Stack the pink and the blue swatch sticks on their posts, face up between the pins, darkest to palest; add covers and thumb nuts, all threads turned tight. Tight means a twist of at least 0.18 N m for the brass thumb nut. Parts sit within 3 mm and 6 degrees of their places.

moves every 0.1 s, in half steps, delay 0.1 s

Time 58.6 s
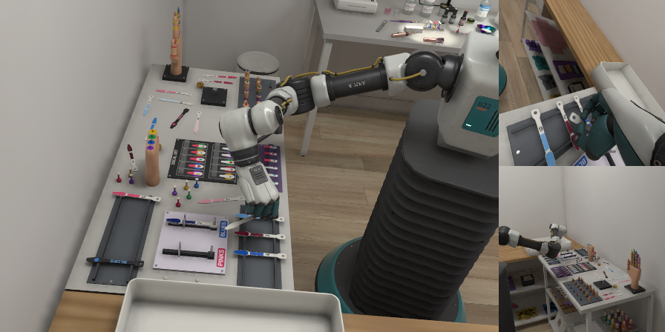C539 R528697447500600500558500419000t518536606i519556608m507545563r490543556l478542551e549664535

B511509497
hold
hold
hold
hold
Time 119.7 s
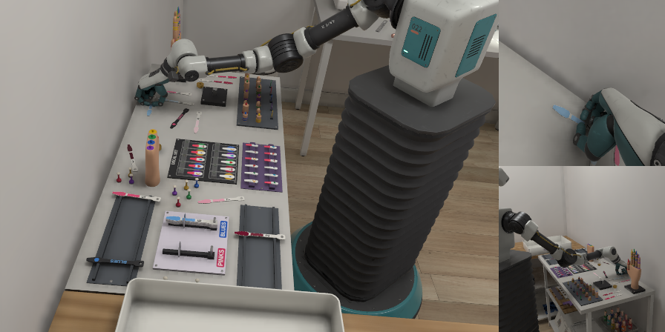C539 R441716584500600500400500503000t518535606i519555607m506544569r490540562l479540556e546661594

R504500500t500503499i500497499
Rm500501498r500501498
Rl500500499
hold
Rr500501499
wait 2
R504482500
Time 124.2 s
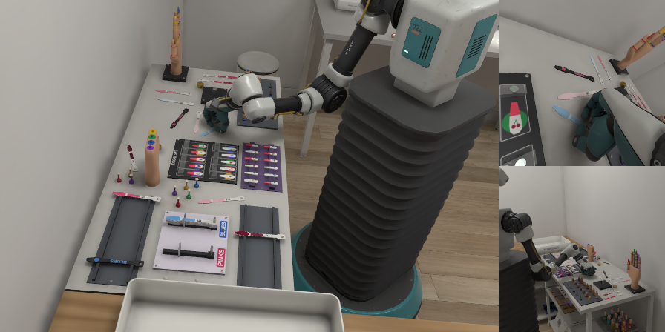C539 R495715559500600500431500572004t518533606i518561608m506543574r490540565l479540559e582685579

R502472499500456500500
R503478501500440500500
R503482501500432500500
R504482498500428500500
R504482498500426500500
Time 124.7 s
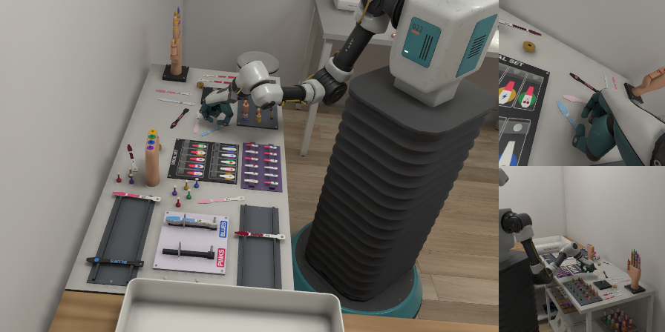C539 R495710559501600500406500535004t518533606i518561608m506543574r490540566l478539560e584684590

R502482499498428501500
R502484499498428501500
R502484499498428501500
R502484499500428500500
R502486499500428500500
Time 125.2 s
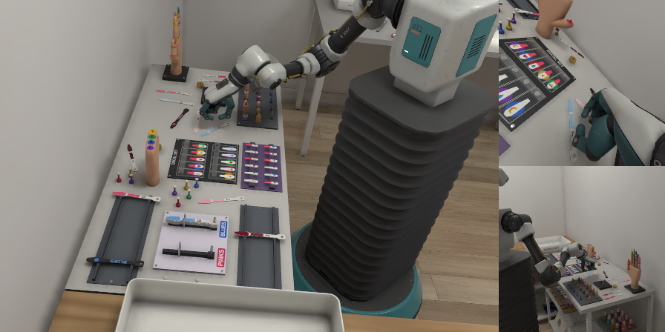C539 R495706559500600500404500471004t518533606i518561608m506543574r490540566l478539560e579674616

R501486497499428498500
R501486497499428498500
R500484500497428499500
R500484500497428499500
R498484501500430500500
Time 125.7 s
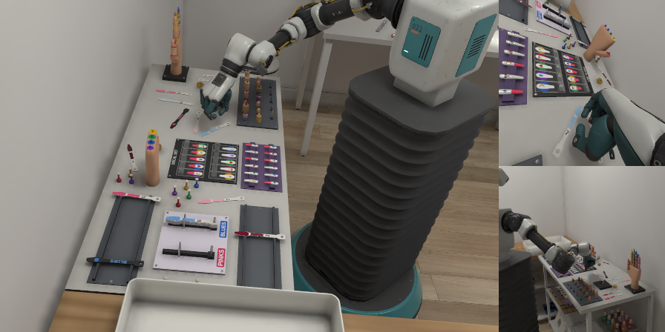C539 R496703559500600500441500419004t518533606i518561608m506543574r490540566l478539560e566650636

R499488498500428500500
R501492497500428500500
R503498497499426498500
R505504498499428498500
R505508496500426500500
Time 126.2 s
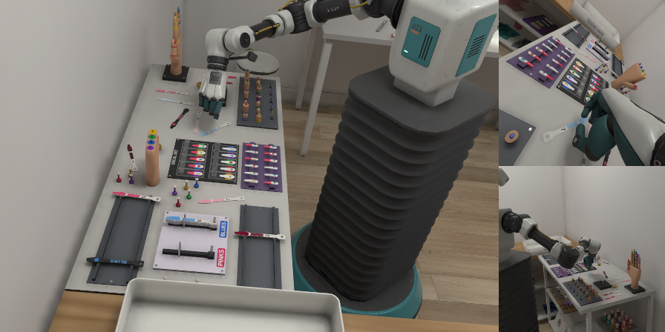C539 R496702559500600501500501400004t518533606i518561608m506543574r490540566l478539560e557646632

R504510498500426500500
R503512497500428500500
R502512499500432500500
R502514499500444500500
R503514501502460499500
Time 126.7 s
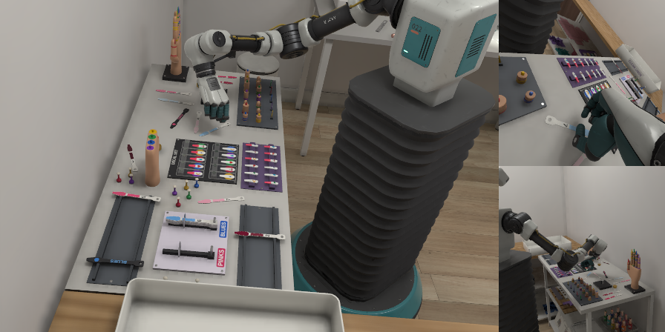C539 R496706558500600499558499419004t518533606i518561608m506543574r490540566l478539560e551659612

R503510501503476501500
R503502501
hold
hold
R503496501500500500500
R502500499
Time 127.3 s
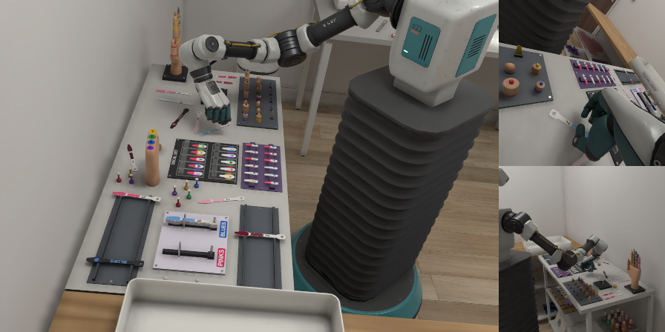C539 R496708558500600500570500428004t518533606i518561608m506543574r490540566l478539560e549661604

R502512499
R502526499
R502532499
R502528499
R502520499
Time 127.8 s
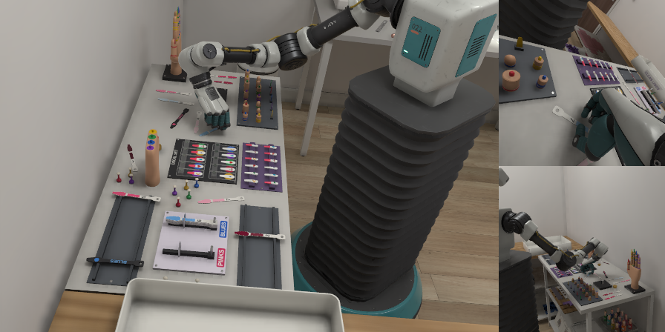C539 R496714558500600500570500428004t518533606i518561608m506543574r490540566l478539560e550663601

R503512501
hold
Ri500500501
Rt500505500i500496501
hold
Ri501496500
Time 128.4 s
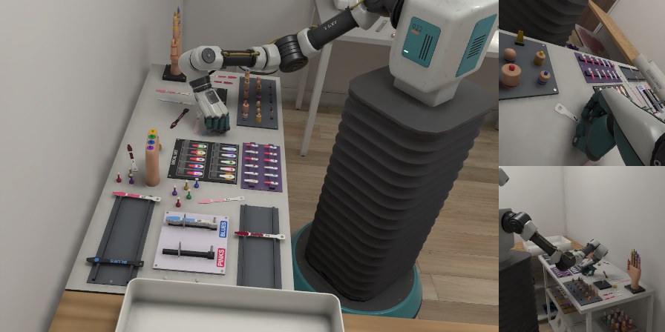C539 R496716558500600500570500428003t518534606i518560607m506543574r490540566l478539560e550664600

Ri501496500
Rt500496500i500500501
Rt500499499i500498499m500500499r500501499l500500499
Rt500501499i500498499m500500497r500500497l501500497
hold
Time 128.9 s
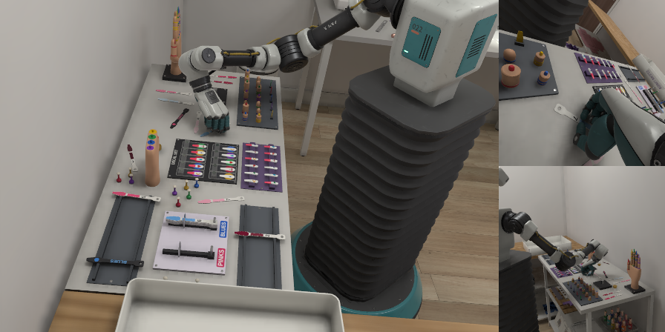C539 R496716558500600500570500428000t518535606i519557607m506543574r490540566l478539559e550664600

Rm500500497r500500497l501500497
Ri500498500m500500497r500501498
Rm500500497r500501498l500501498
hold
R502500499t500502499m500501498r499501498
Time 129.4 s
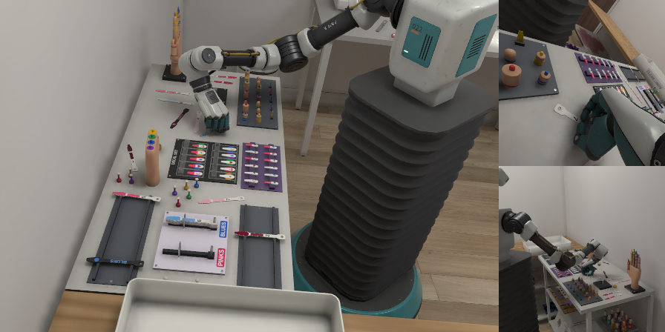C539 R496716558500600500570500428000t518536606i519556607m507543568r491541561l479540555e550664600

Rt500503498i500497499m500501498l500501499
Rr500501498l500501498
Rt500503499m500500499
Rm500500499
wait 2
R502484499500502500500
R501464497500506500500
R497438484500518500500
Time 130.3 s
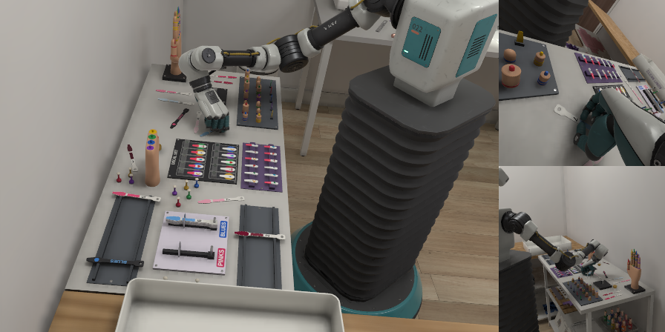C539 R496716558500600500569500428000t517536606i519556607m507544566r490542559l479541553e550664600

R494426468501530502500
R487434438501540502500
R481454414500548500500
R475474397497552499500
R474486395498550501500
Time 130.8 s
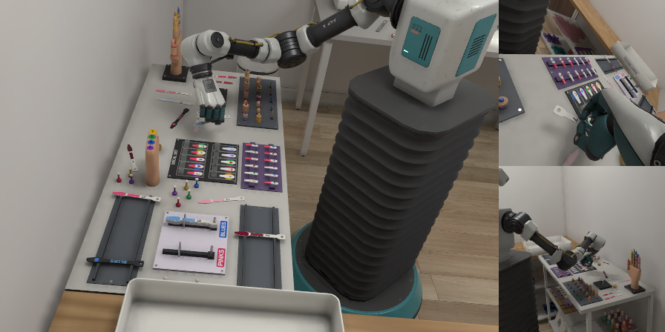C539 R493702547500600501547501412000t517536606i519555607m507544566r490542559l479541553e549662601

R478492407500540500500
R482494422501528502500
R491494456501514502500
R499496483
hold
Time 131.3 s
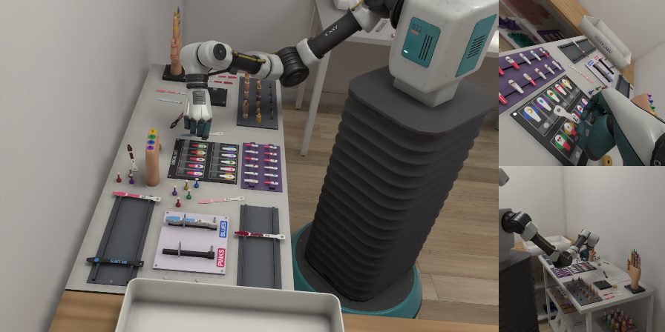C539 R487700526500600500518500402000t517536606i519555607m507544566r490542559l479541553e550667583

hold
B501501501
B506507506
B516517515
B527528525
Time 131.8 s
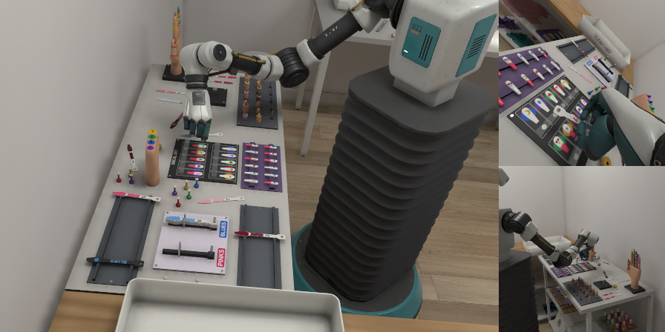C539 R487700524500600500518500402000t517536606i519555607m507544566r490542559l479541553e549667581

B535536532
B538540534
B535537532
B527528525
B515516515
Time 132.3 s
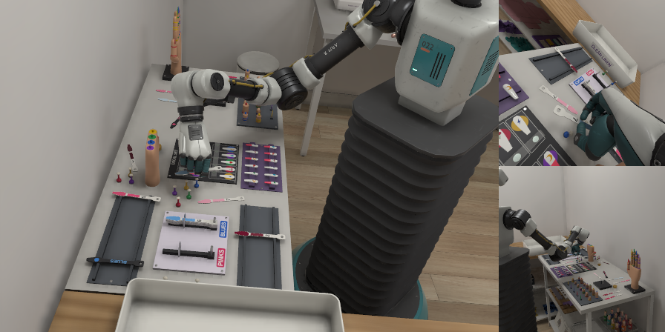C539 R489700482500600501529501404000t517536606i519555607m507544566r490542559l479541553e545667546

hold
hold
Rt501504498
hold
hold
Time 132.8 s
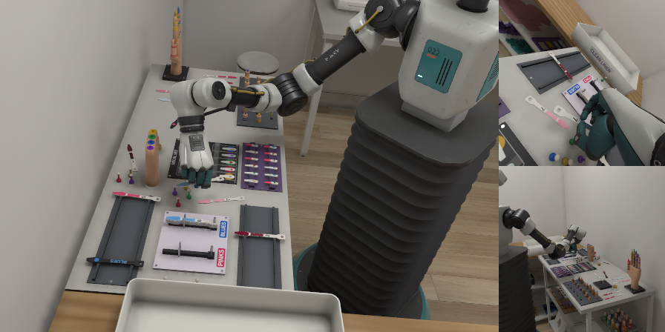C539 R490700476500600500531500405000t517536606i519556607m507544566r490542559l479541553e544667540

hold
hold
hold
hold
hold
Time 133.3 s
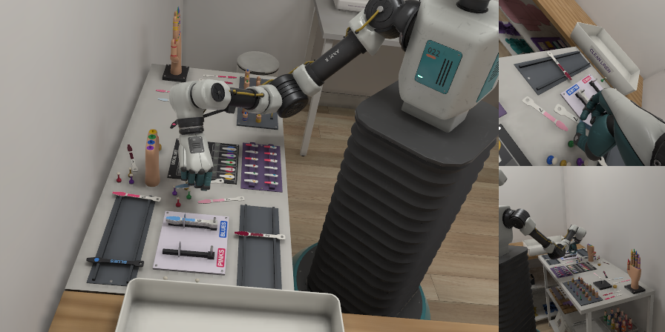C539 R490700474500600500531500405000t518536606i519556607m507544566r490542559l479541553e544667539

R499498468500514500500
R495500432500532500500
R494502404500548500500
R494504400501554502500
R495508421499542503500
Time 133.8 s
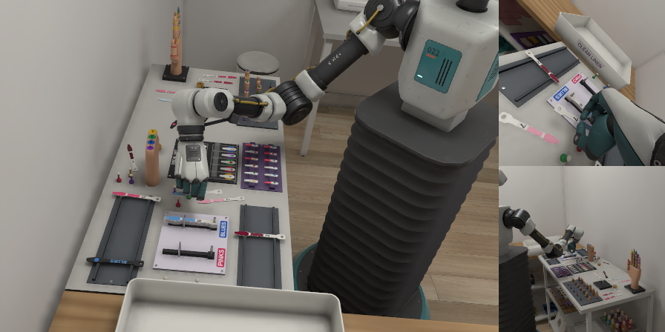C539 R489701463501600500513500401000t518536606i519556607m507544566r490542559l479541553e547668529

R497510451499524503500
R499506478499512503500
R501500493
hold
hold
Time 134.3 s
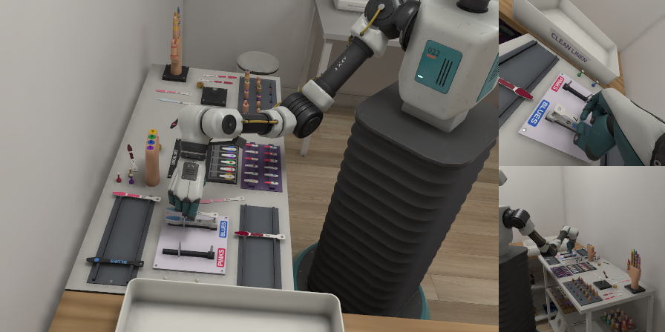C539 R488703451500600500491500400000t518536606i519556607m507544566r490542559l479541553e552669519

hold
hold
R503504501500494500500
R503510501499490498500
R503510501
R503506501500496500500
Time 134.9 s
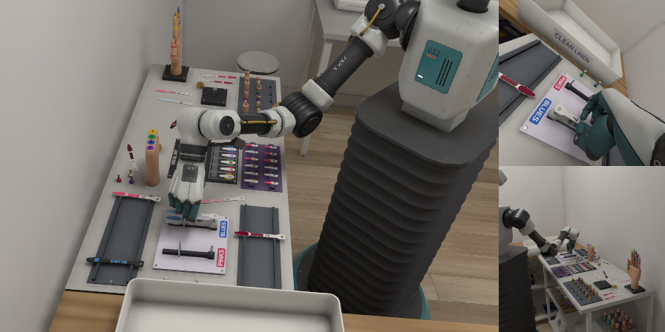C539 R488705451500600500496500400000t518536606i519556607m507544566r490542559l479541553e552669519

R503506501
R503506501
hold
hold
R504496498
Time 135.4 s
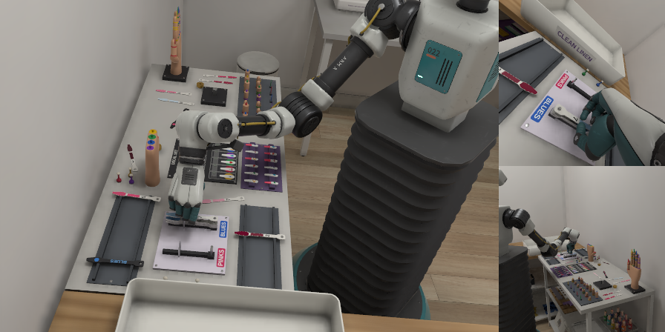C539 R488707451500600500497500400000t518536606i519556607m507544566r490542559l479541553e552669519

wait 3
R503504501
R501510502t500503498i500498499
R503510501t500501500i500499500
R502504499t500499500i500501500
Rt500496500i500503500
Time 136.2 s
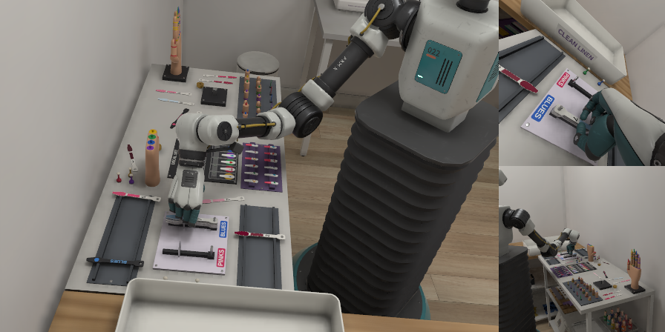C539 R488709451500600500497500400000t518536606i519556607m507544566r490542559l479541553e552669519

hold
Rt500499500i499504500m500499504r500500502l500499502
Rm500500506r500500503l500499504
Rm500500506r500500504
R503490501t500492501i499509500m500500502r499500503l500500503
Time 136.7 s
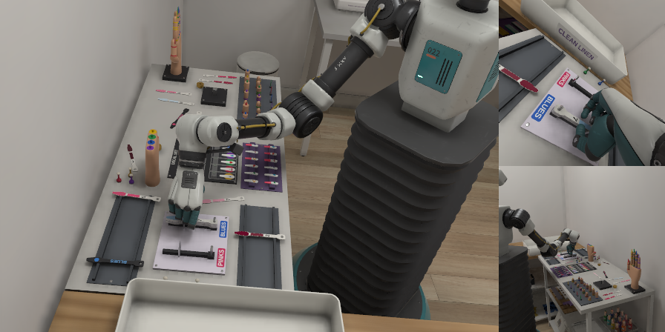C539 R488709451500600500497500400003t517533606i518560607m507544569r490542560l478540555e552669518

R503476501m500500502
R511464504500510500500t500492501i499507500m500500502r500500502l500500502
R523454507500524500500t500497499
R540460515502532499500
R548470520500530500500m500500501r500499501l501499501
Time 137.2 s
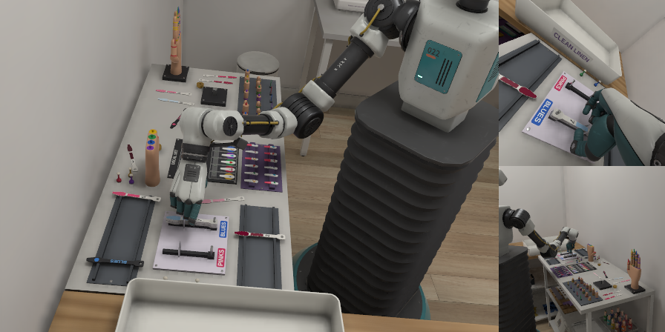C539 R490703452500600500489500401017t517525607i517569608m507544573r490542564l478540559e554671520

R543486518500522500500
R525494511r500499501
hold
hold
hold
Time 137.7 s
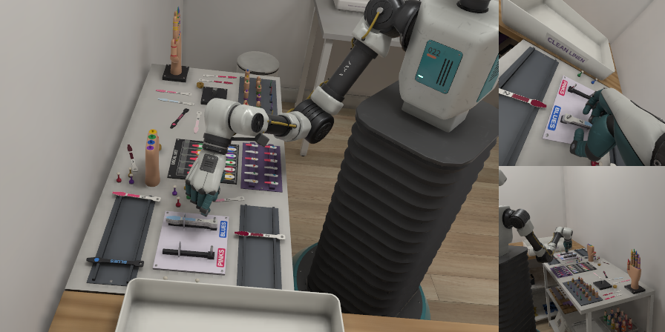C539 R497700455500600500474500404017t517525606i517569608m507544574r490541565l479539560e562676524

hold
B497497495
B493490487
B487483477
B482477469
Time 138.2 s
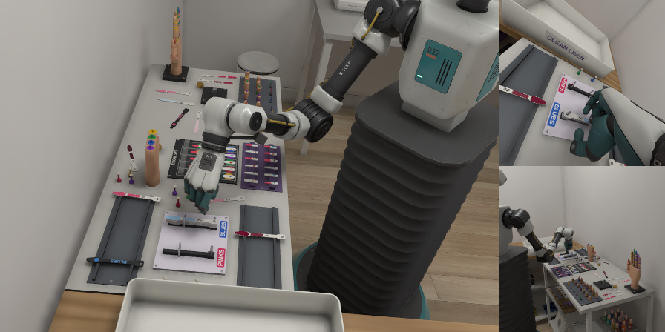C539 R496700458500600500472500404017t517525606i517569608m507544574r490540566l479539560e561676527

B477471461
B474467455
B471465451
R503496497 B469463448
B470463449
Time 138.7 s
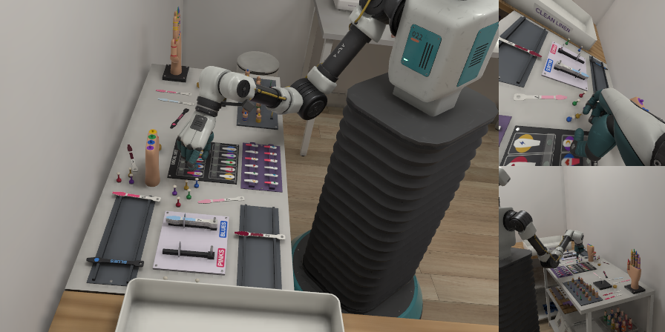C539 R487700500500600500459500409017t517525606i517569608m507544574r490540566l479539560e561676557

B471465450
B473468454
B476471460
B481475467
B486482475
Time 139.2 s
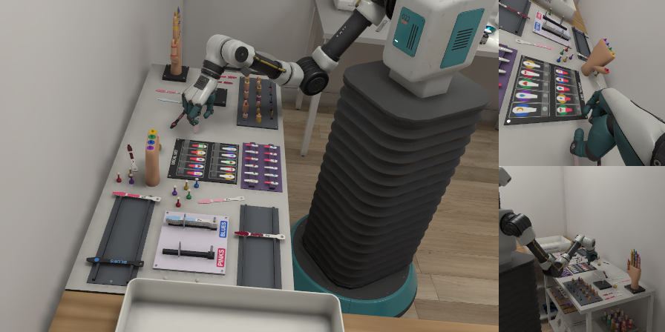C539 R485700548500600500444500417017t517525606i517569608m507544574r490540566l479539560e568676592

B492489484
hold
hold
hold
hold
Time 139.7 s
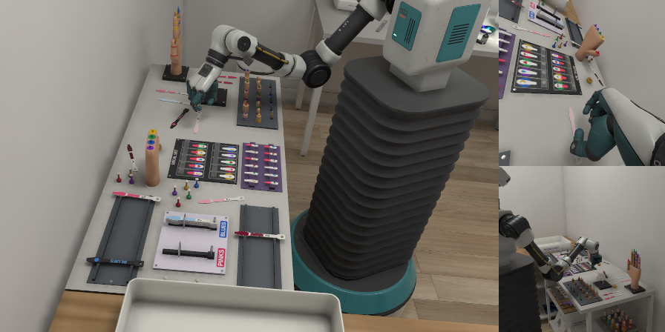C539 R485700562500600500440500420017t517525606i517569608m507544574r490540566l479539560e571676601

hold
hold
hold
hold
R501496502
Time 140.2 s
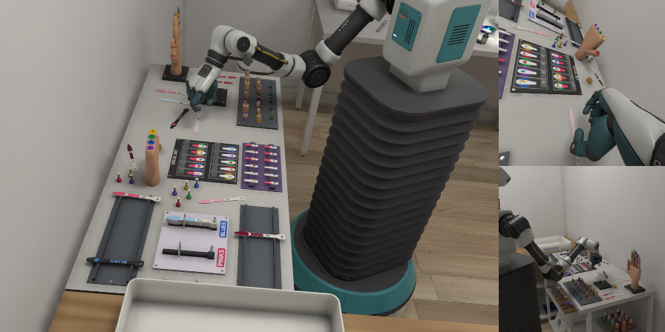C539 R485700563500600500440500420017t517525606i517569608m507544574r490540566l479539560e570676602

R488498521500504500500
R472498546500508500500
R455500566500512500500
R447500581501518502500
R445500587501520502500
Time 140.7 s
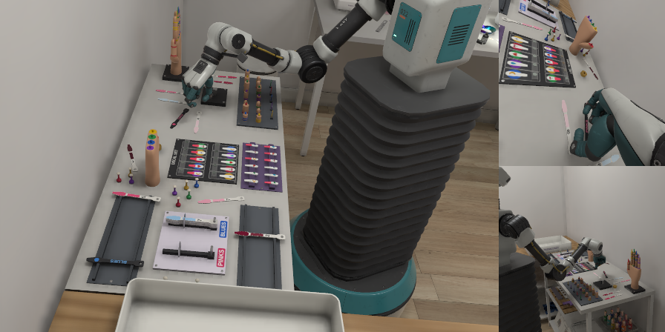C539 R480700571500600500436500423017t517525606i517569608m507544574r490540566l479539560e567674608

R445500587500520500500
R448506579500520500500
R457514566501516502500
R475524538501510502500
R493528514
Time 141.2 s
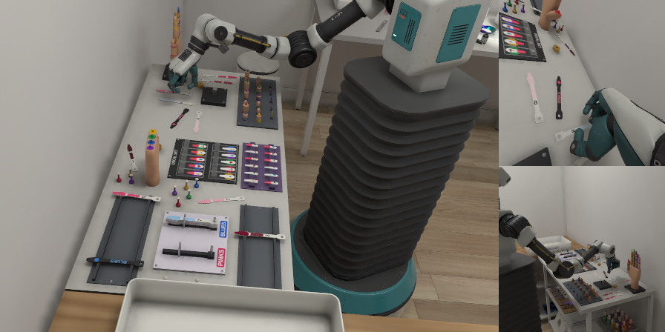C539 R466703591501600500424500435017t517525606i517569608m507544574r490540566l479539560e560668620

R502518499
R504504498501502502500
hold
hold
hold
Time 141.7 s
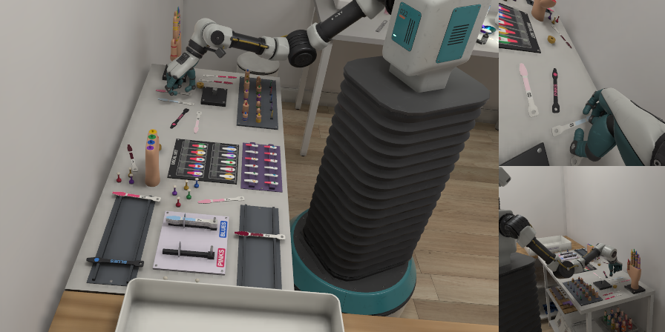C539 R465707593500600500422500437017t517525606i517569608m507544574r490540566l479539560e561668620

R501514497
R503532497
R503538497
R502530499
R502518499
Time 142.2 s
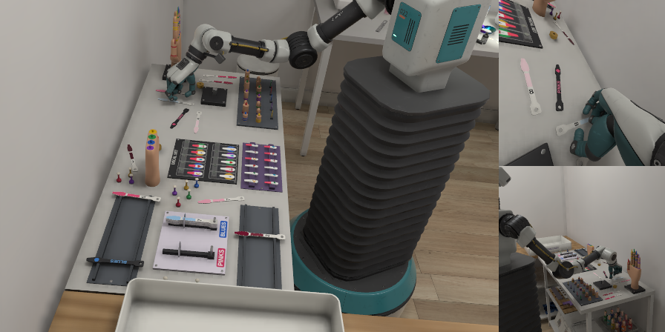C539 R465713593500600500422500437017t517525606i517569608m507544574r490540566l479539560e561669618

R502510499500504500500
R504504500500528500500
R504500500500554500500
R504496500500568500500
R504496500500572500500
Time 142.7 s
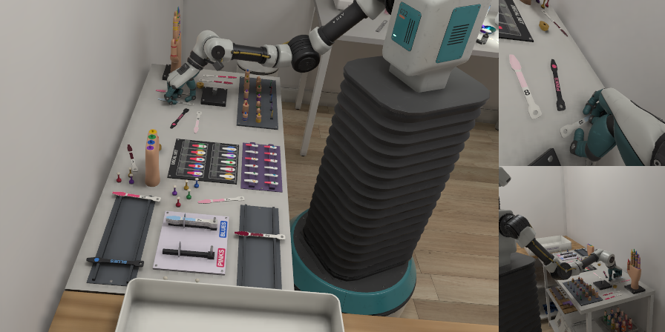C539 R465716593500600500412500453017t517525606i517569607m507544574r490540566l479539560e564671616

R503496501501574502500
R504496500501566502500
R502492499501532502500
R502486499502492499500
R500476500502462499500
